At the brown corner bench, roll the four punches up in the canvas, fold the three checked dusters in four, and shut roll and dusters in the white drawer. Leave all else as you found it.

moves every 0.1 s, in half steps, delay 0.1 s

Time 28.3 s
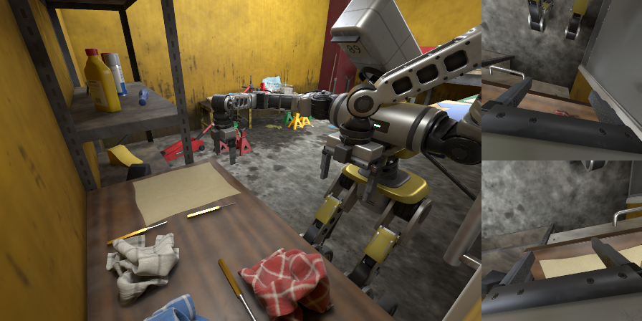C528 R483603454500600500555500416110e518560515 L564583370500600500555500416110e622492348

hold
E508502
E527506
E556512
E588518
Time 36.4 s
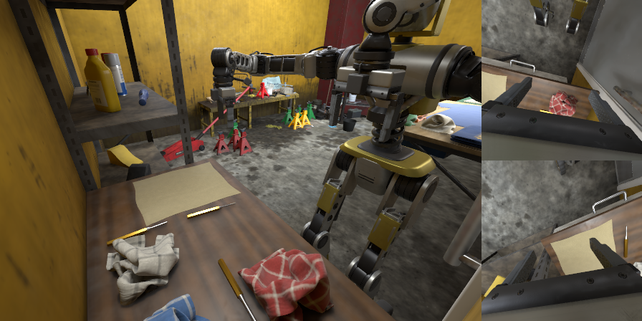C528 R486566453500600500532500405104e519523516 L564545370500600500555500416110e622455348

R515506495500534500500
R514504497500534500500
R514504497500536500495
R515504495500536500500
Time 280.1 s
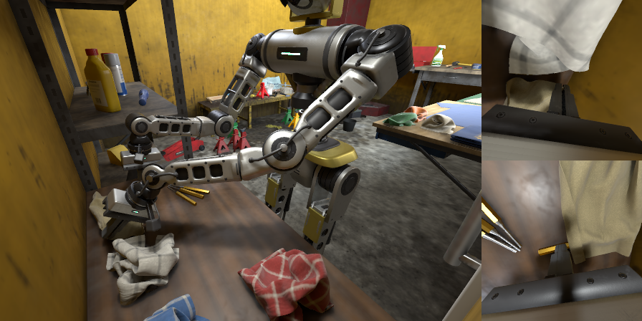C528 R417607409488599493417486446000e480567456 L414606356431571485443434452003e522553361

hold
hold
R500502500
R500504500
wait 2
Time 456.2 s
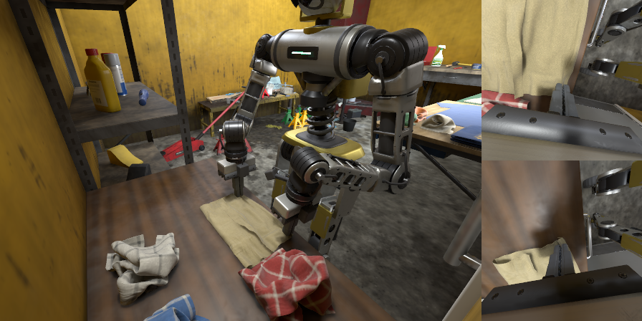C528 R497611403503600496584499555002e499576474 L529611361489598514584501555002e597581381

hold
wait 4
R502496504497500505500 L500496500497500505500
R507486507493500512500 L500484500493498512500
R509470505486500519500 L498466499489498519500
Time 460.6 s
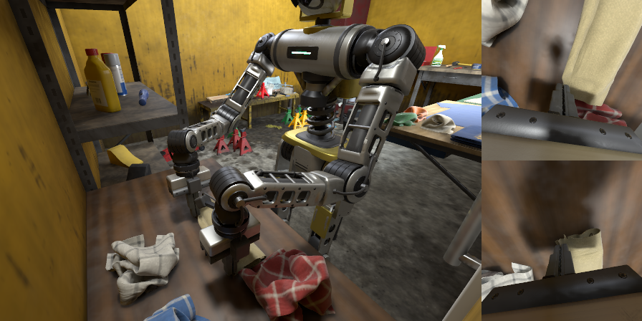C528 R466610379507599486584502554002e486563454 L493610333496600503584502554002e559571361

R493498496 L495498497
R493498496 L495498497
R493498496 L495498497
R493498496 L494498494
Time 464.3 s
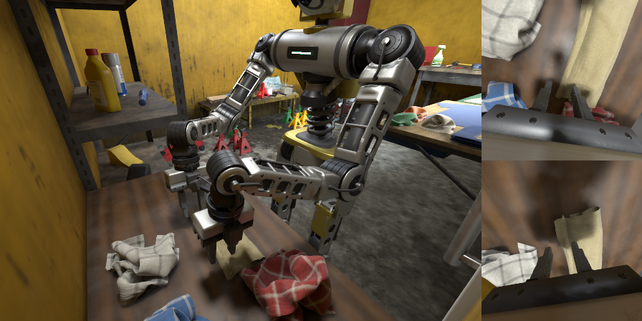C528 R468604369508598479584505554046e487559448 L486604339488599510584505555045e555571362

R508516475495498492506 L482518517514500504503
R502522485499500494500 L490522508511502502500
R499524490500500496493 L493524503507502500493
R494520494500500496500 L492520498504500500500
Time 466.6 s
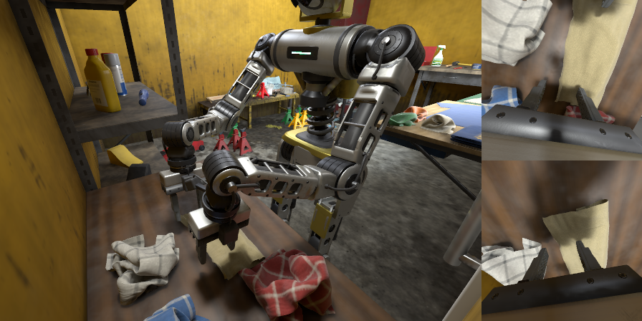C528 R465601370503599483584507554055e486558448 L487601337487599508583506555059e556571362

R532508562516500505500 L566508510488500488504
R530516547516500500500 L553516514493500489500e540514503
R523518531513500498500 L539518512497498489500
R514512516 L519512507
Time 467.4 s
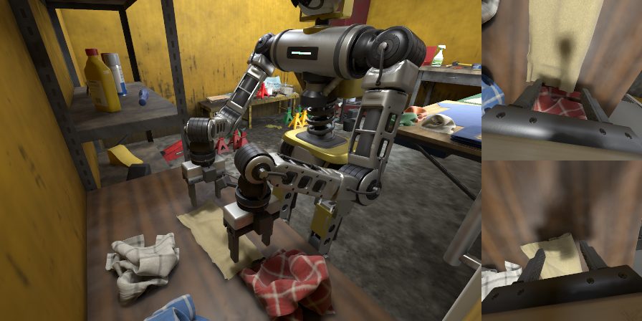C528 R473604386498600497584503555067e487565457 L504604340497600498584503555074e568576364

hold
hold
R503512499 L498514499501500498500
R506526499503500499500 L497528501501500498503
R506532499504500498500 L497532501502500497500
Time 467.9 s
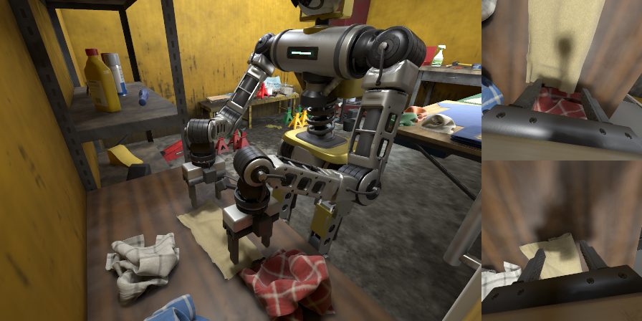C528 R474606386498600497584503555067e487565457 L504606340498600499584502555077e568576364

R504528498504500498500 L497528501
R503516499 L497516501
L499506502
hold
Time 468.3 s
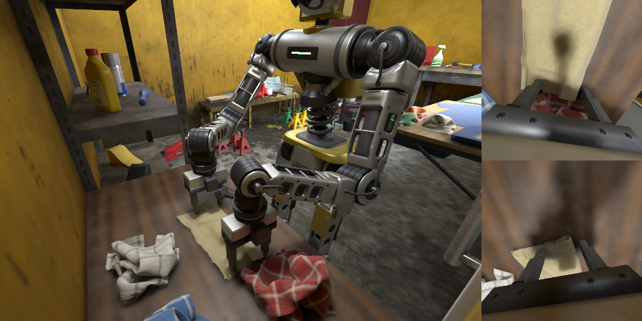C528 R474610386500600500584501555067e489565456 L503611340499600499584501555077e568576365

hold
R500502500 L500500500
R500504500 L500504500
R500504500 L500508500
R500504500 L500508500
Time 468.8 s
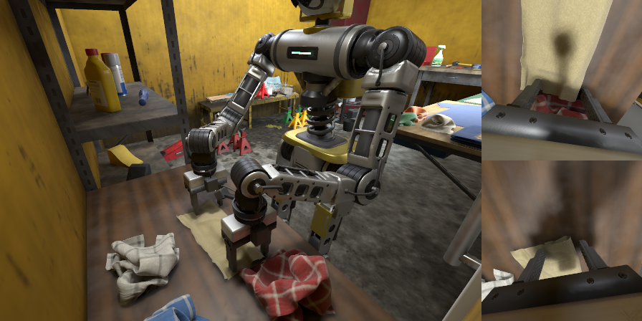C528 R474611386499600499584501555067e489565456 L503611340499600499584501555077e568576365

R500506500 L500508500
R500508500 L500510500
R500508500 L500512500
hold
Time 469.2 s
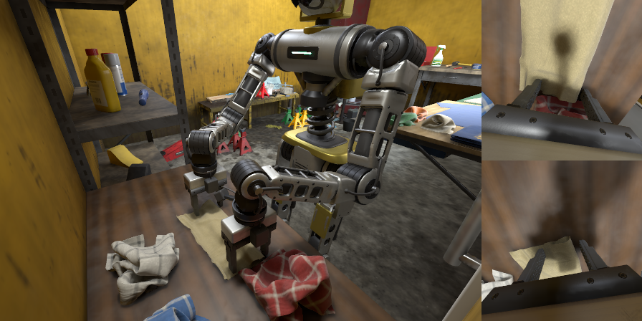C528 R474611386499600499584501555067e489566456 L503612340499600499584501555077e568576365

R500508500501500498494 L502510501501500498494
hold
hold
R501506503 L502508501
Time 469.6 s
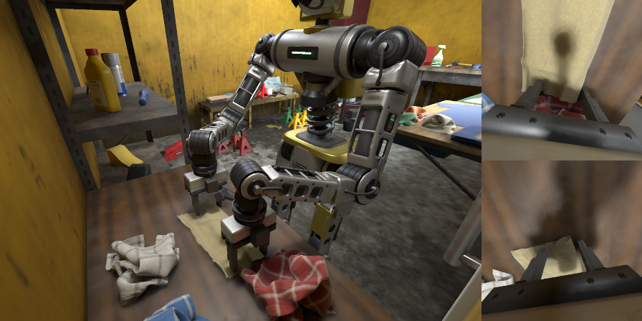C528 R474611385499600499584502555061e489566456 L503612340499600499584501555071e568576365

R501506503501500498495 L502508501501500498495
L502510501
hold
R499508502
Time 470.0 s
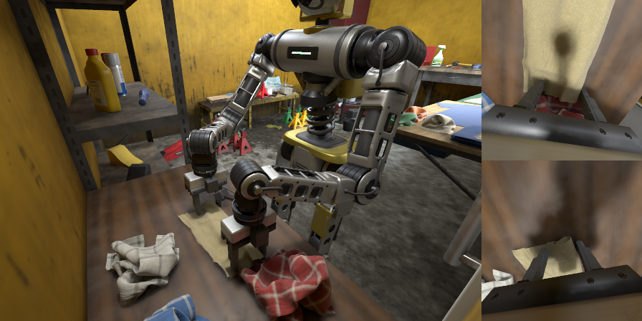C528 R474611386499600498584502555056e489566456 L503612340499600499584501555066e568576365

hold
hold
hold
hold
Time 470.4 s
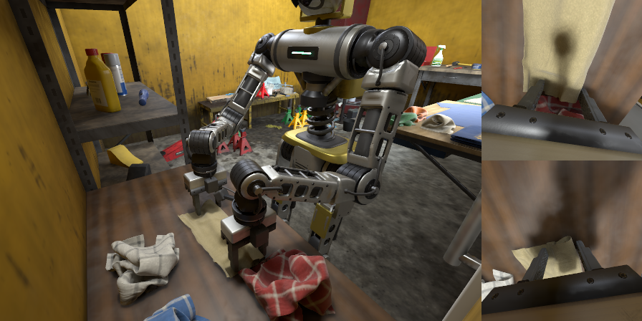C528 R474611386499600498584502555056e489566456 L503612340499600499584501555066e568576365

hold
hold
hold
hold
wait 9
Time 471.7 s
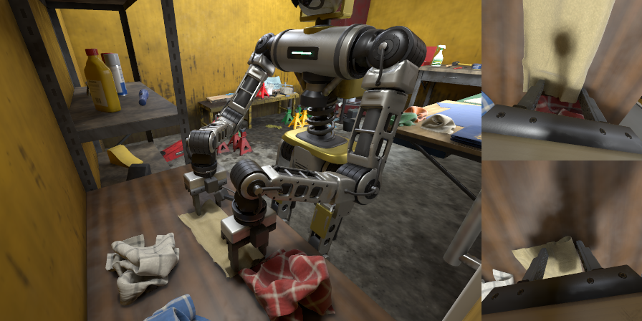C528 R474611386499600498584502555056e489566456 L503612340499600499584501555066e568576365

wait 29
R501508503503502499495 L503510502501500498495
hold
L502510501501500498497
R502510501
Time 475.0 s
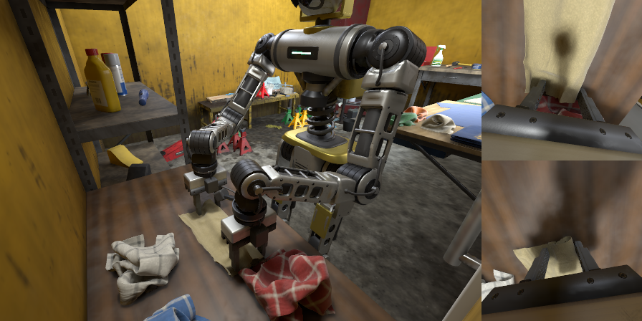C528 R474611386498600499584502554051e489566456 L503612340499600499584501555060e568576365

R502510501501500498496 L503510499501500498495
R501508503
hold
hold
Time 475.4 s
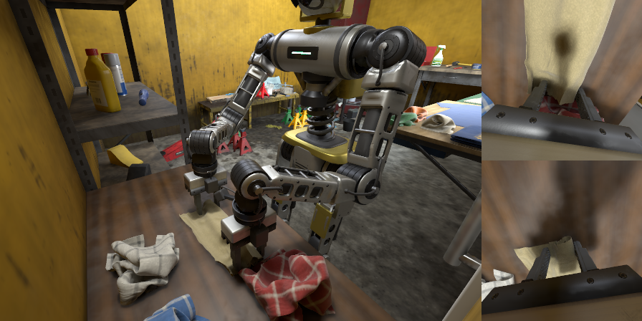C528 R474611385498600498584502554047e489566456 L503612340499600499584501555055e568576365

R501510503
hold
R501508503504500498497
R501508503504500498496
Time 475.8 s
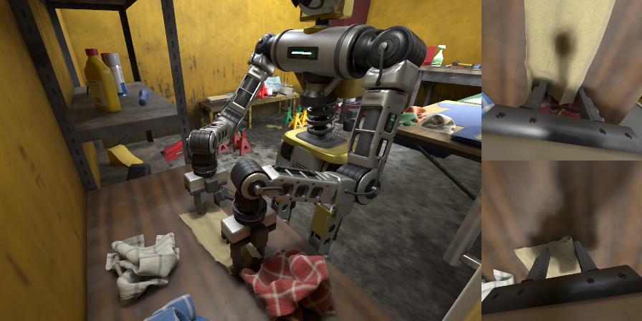C528 R474611385499600498584502554047e489566456 L503612340499600499584501555055e568576365

R501510503501500498500
R501510503501500498503
R501508503501500498497 L504510500501500498494
hold
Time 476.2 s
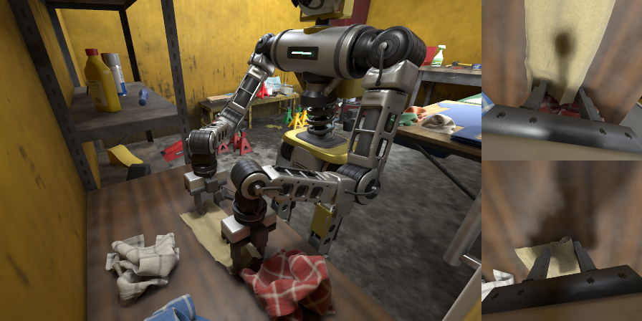C528 R474611386499600499584502554043e489566456 L503612340499600499584501555055e568576365

hold
hold
R501508503503500499497 L502512501501500498495
hold
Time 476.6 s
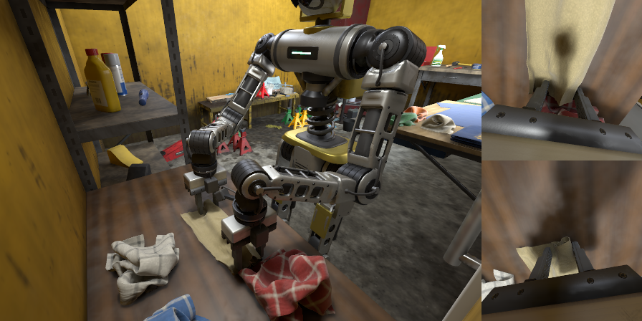C528 R474611385498600498584502554038e489566456 L503612340498600499584502555044e569576365

R501510503 L503512502
L503510502
hold
R501508503502500497500
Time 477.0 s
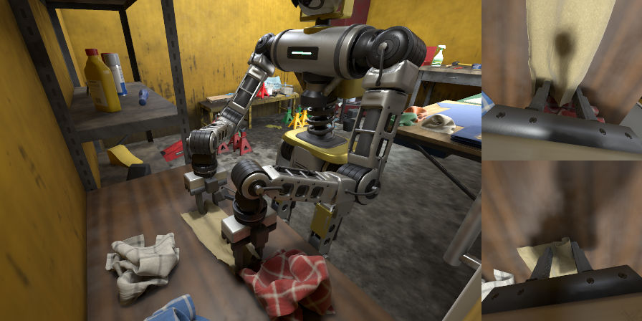C528 R474611385498600499584502554037e489566456 L503612340498600499584502555044e569576365

hold
hold
L503512502
hold
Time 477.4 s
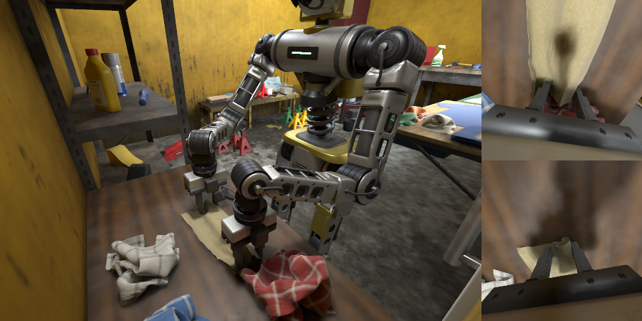C528 R474611385499600499584502554038e489566456 L503612340498600499584502555044e569576365

hold
L503510502
hold
hold
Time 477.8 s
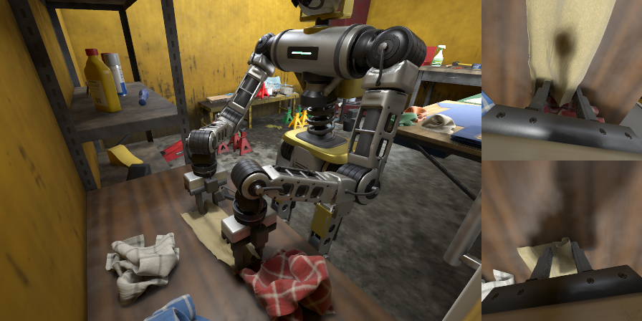C528 R474611385499600499584502555037e489566456 L503612340498600499584502555044e569576365

hold
L503512502
hold
hold
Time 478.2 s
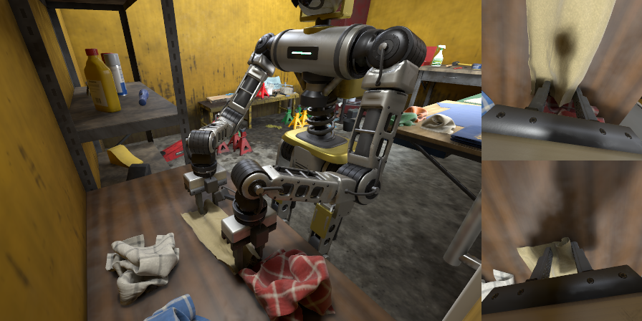C528 R474611385499600499584502554038e489566456 L503612340498600499584502555044e569576365

L503510502
hold
hold
hold
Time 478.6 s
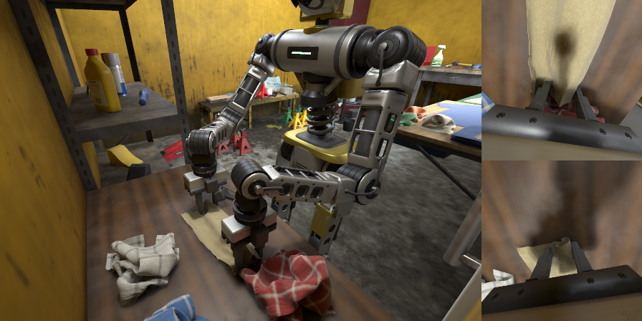C528 R474611385499600499584502554037e489566456 L503612340498600499584502555044e569576365

L503512502
hold
hold
L503510502
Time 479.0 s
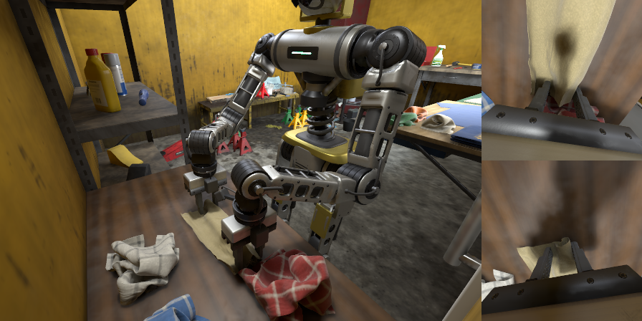C528 R474611385499600499584502555038e489566456 L503612340498600499584502555044e569576365

R501510503
hold
hold
R501508503 L503512502
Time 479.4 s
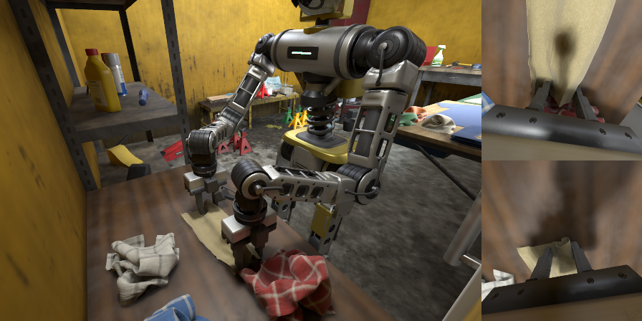C528 R474611385499600499584502554037e489566456 L503612340498600499584502555044e569576365

hold
hold
L503510502
hold
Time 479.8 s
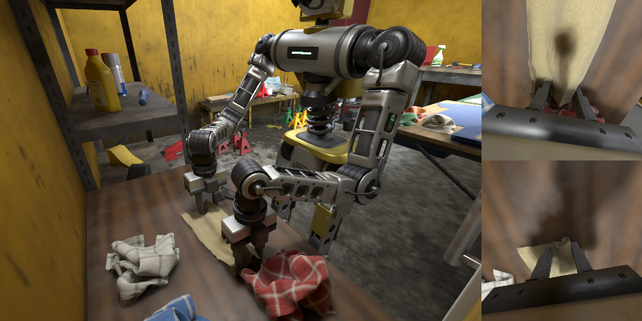C528 R474611385499600499584502554037e489566456 L503612340498600499584502555044e569576365

hold
hold
L503512502
hold
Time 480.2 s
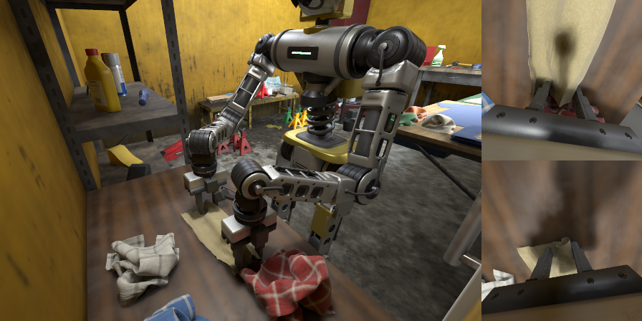C528 R474611385499600499584502554038e489566456 L503612340498600499584502555044e569576365

hold
R501510503 L503510502
hold
hold
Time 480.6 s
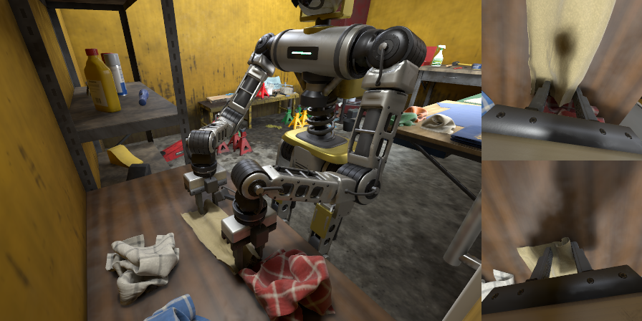C528 R474611385499600499584502554037e489566456 L503612340498600499584502555044e569576365

R501508503
L503512502
hold
hold
